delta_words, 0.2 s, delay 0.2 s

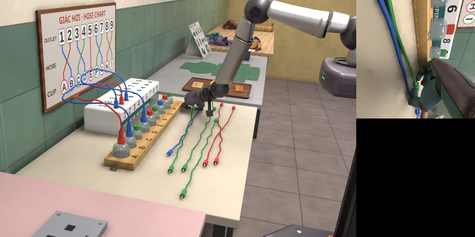R 106 564 1638, 10 68 72, -99 -2 16, 8, tips 16 29 106, 18 62 107, 6 43 74, -10 40 66, -21 39 59. Base. Camera 566, 2 35 94, 100 -6 0

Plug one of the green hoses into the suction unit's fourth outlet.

R down 6 away 1 tipright 2 close 5t501503500i500495500m500500499r500500500l500500500 B500500500
